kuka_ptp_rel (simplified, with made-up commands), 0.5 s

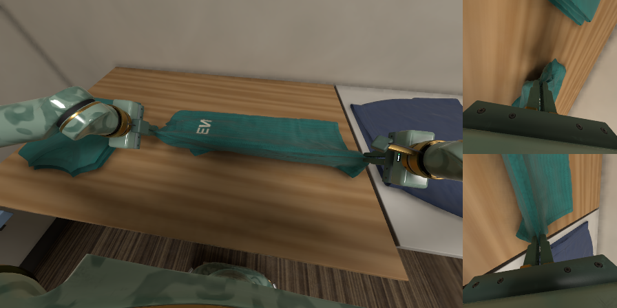R joints 94 82 -89 138 -152 79 -48, 482 -323 95, 59 0 -81, 81 -1 59, 4. L joints 91 78 -85 138 -154 82 133, 487 303 96, 59 -1 -81, 81 0 59, 4. Torso joints 223. Base. Head 9 54. Camera 189 11 446, 58 9 -81, 15 -99 0

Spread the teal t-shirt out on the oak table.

R: PTP_REL {A1 -5.21, A2 1.07, A3 -3.16, A4 1.36, A5 -3.06, A6 -2.17, A7 2.70}
R: GRIP(0.0)
L: PTP_REL {A1 -2.28, A2 0.86, A3 -6.12, A4 1.43, A5 -2.87, A6 -2.01, A7 3.11}
L: GRIP(2.2)
SET_torso({t1 1.0})
